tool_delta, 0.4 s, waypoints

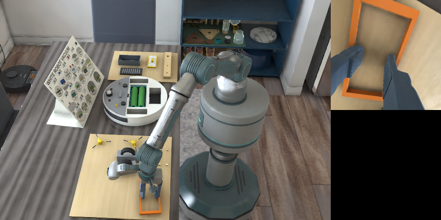R -64 1322 930, -9 100 0, -99 -9 -7, 41. Base. Camera 2103, 1 67 74, 100 -2 0

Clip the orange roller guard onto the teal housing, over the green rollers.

R492506442500500500504 B500500500
